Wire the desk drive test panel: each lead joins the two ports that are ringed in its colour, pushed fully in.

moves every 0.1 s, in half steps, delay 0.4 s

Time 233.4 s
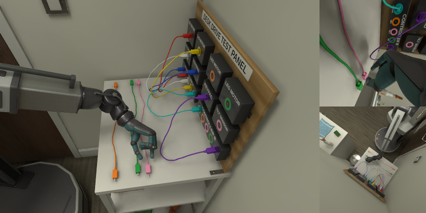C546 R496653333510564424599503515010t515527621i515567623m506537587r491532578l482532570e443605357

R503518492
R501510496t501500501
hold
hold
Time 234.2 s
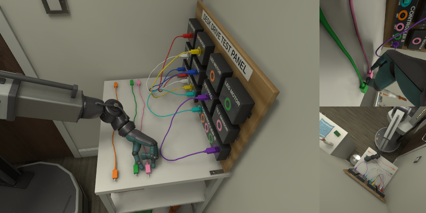C546 R497658327510564424599503516009t515528622i515567623m506537587r491532578l482532570e445610351

Rt500502500i501495499
Rt501505498i499500500m500499499r500499499l501500500
Rt501511496i500496499m500498496r501499496l501499497
Rt502516494i501491498l502499496
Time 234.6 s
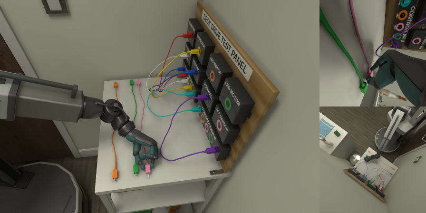C546 R497658327510564424599503516002t515532622i516563622m506537587r491532578l482532570e445610351

Rt501512495i502488497m500498496r500499496
Rt501512496i502486497m500498496r500499496l502499496
Ri502485496m500498496r500499496l501499496
Rt501512496m501499496r500499496l501499496
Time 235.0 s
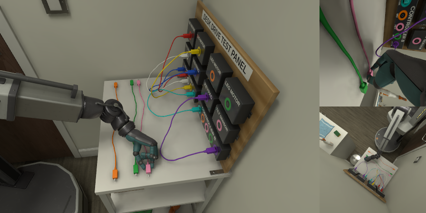C546 R497658327510564424599503516000t515535621i516563622m506535585r491531577l482532569e445610351

Rt501513495m501499496r500499496l501499496
Rt501514495i502487497m500499496r500499496l501500497
R501494499m500499496r500499496l501500497
R501482499m500499496r500499496
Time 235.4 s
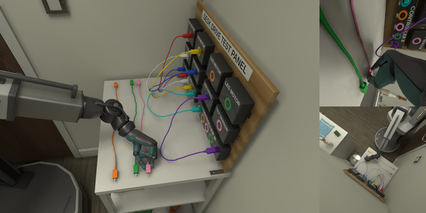C546 R497658327510564424599503516000t515536621i516563622m506533580r492530573l483531564e445610351

R492468506499496504500m500500496r500499496l500501498
R475458517499488513500
R459446527496482521500
R451436535496478527500i502488497m500500498r500501498
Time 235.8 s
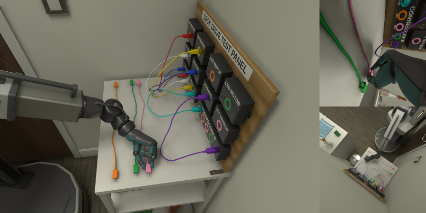C546 R497657327510564424599503516000t515535622i516562622m507532575r492529568l484530559e445609351

R448428538494474528500
R449424537493472527500
R452424534492472525500r499500497
R456424530492472525500
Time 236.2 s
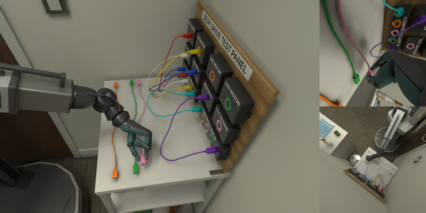C546 R491647331511564424596514525000t515535622i516562622m507532572r492528566l483531557e440600352

R463428525492470523500
R470432521492468520500
R482440516489466517500
R496446510489464514500
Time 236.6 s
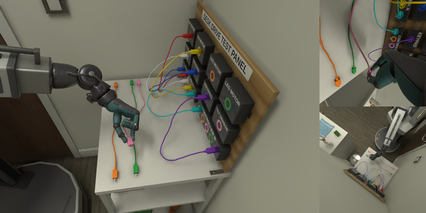C546 R481632339515562423584533542000t515535622i516562622m507532570r492528565l483531557e431583355

R513456504490464510500
R530464499493464507500
R545472494493462504500
R558480493494462503500
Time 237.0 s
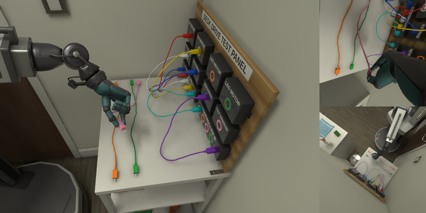C546 R475618344525559423567547558000t515535622i516562622m507532570r492528564l483531557e425569355

R566488493493462501500
R572494496494462500500
R579498500496460499500
R583504507497460500500
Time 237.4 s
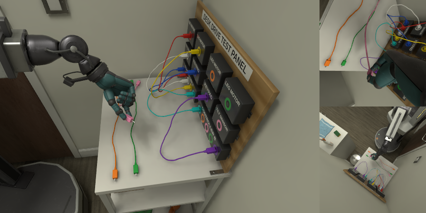C546 R481611345541557428549553569000t515535622i516562622m507532570r492528564l483531557e427562352

R585514514497460500500
R588526517499460499500
R589544518499462499500
R586560518500466500500
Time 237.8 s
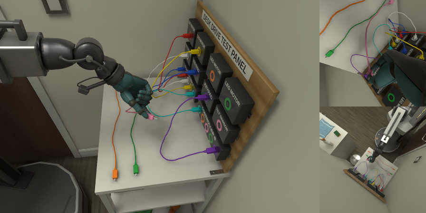C546 R497609345559554440528556578000t515535622i516562622m507532570r492528564l483531557e439561346

R579572517501470501500
R572578515501474501500
R565576514500478503500
R555568513501482504500
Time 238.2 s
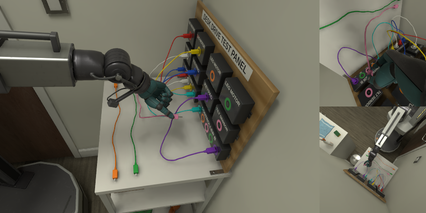C546 R518616350575553460503557582000t515535622i516562622m507532570r492528564l483531557e456566343

R544554507503486503500t502518494i502486496r500501498l501500500
R533542504501490501500
R523526503500494500500
hold
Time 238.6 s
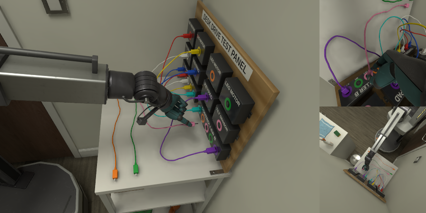C546 R533632354580554474488557581000t515535622i516562622m507532570r492528564l483531557e473579342

R501502499
hold
hold
R508498500500504500500
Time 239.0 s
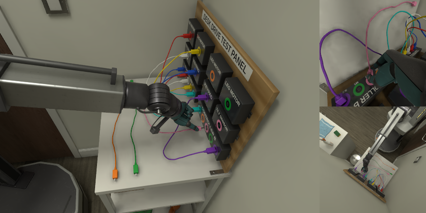C546 R539640356581555479482556581000t515537622i516563622m507532570r492529564l483531556e482587341

R516496501501508499500
R516496501
R513498499
hold
R504500499
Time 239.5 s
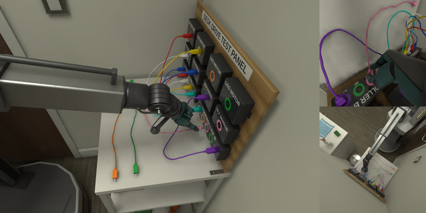C546 R540640356581555478483556581000t515537622i516563622m507532570r492529564l483531556e483587341

hold
hold
R507500499t502520491i503480494r500500499l500500502
R511498497500498500500t504531483i505468487m500501501r500501500
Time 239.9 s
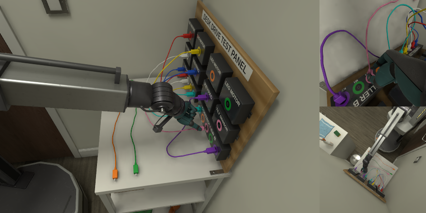C546 R542639356580555477486556581000t515537622i516563622m507532570r492529564l483531556e484587342

R513498496t506538477i508460481
R514500497i507459480r499500499l501500501
R517500497t505537477m500500499
R518500496500500500500l501500500
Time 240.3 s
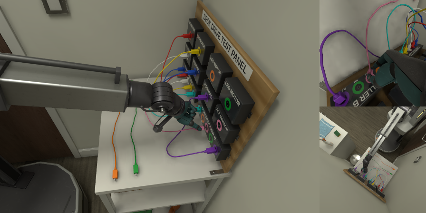C546 R542639356580555477486556581000t516537622i516563622m507532570r492529564l483531556e485587342

R518500496
R521500496
R523500494
R524500496
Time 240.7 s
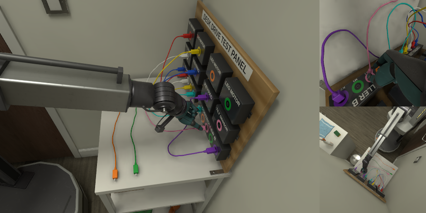C546 R544639356581555477485556581000t516539621i516564623m507533571r492529564l483531557e486587342

hold
hold
hold
hold
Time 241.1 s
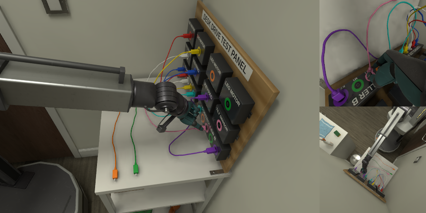C546 R545639356581555478484557581000t519541620i516565623m507533570r492529564l483531557e488587342

R521500496
R524498493
hold
R523500494
hold
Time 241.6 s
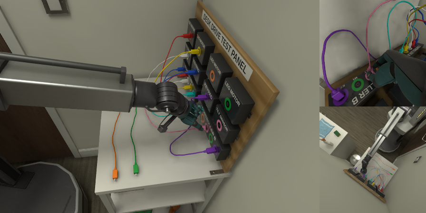C546 R545639356581555478484557581000t521542619i516565623m507533570r492529564l483531557e488587342

hold
R513502499
R507504501t499524486i505465487r500500499
Rt500509496i502488498l501500500
Rt500501499i500501500r499500500l499500500
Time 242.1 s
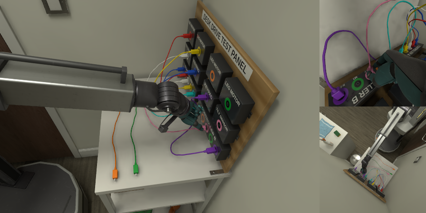C546 R546638356580555478483556581000t522543619i516567623m507533570r492529564l483531557e489586342

R510502499t500501499r499500500l500500501
Rt499501499i499501500r499500500l501500500
Rt499501499i500501500r501500500l501500500
Rt499499500i500503500
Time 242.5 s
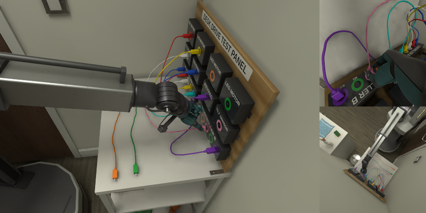C546 R545639356581555478484557581000t522542620i516567623m507533570r492529564l483531557e488587342

Rt499498500i500504500
Rt499498500i500503500
Ri500501500
R499500499i500498500r499500500
R487498496i500497500
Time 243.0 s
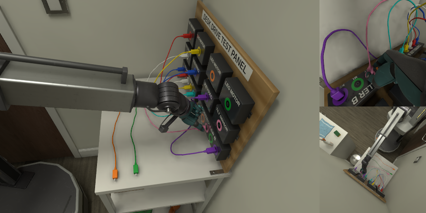C546 R546639356581554477485557581000t522539619i516570623m507533570r492529564l482531557e489587342

R477498494t500501500i500497500
R472496492t500499500i500497500m500500502r500500501l500500502
R476494490t497494502m500502505r500500505
R486496492t497493502m500502505l501499505
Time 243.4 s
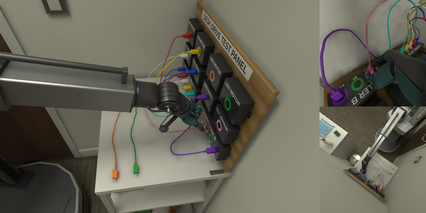C546 R546639356581554477485556581000t521537619i516572623m507533570r492529564l482531557e488587342

Rm500502505r500500504l501500505
Rm500500505r500501503l500501506
Ri499498500l500500502
R500498497l500501502
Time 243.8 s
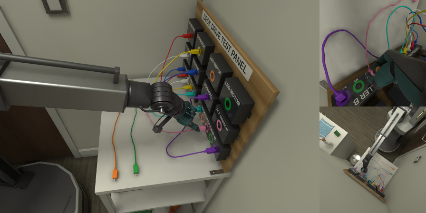C546 R541638355581554477485556581000t521536620i516569623m507533572r492529566l482531558e483586341

R493496493
R489492489
R493494490
R503496494t498499500m500501503r500500502l500500502
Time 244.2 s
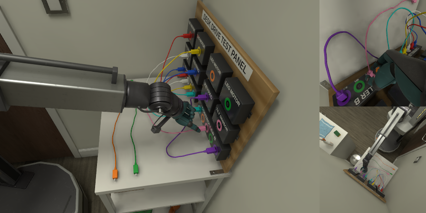C546 R541638355581555477485556581005t518531621i516568623m507534578r492530571l482531563e483586341

R510498499t498498500i500501500m499501505r500501503
R511498500l500501502
R510498499r500501502l500501502
R511498497l500501503
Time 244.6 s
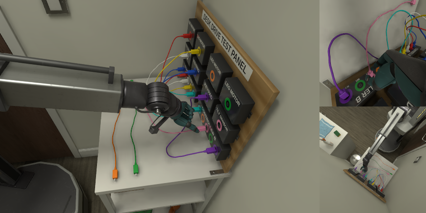C546 R539637353581554477485556581004t518531621i515567623m507534579r492530572l482531564e481585340

R511498497
Rl500500501
Rl500500501
hold
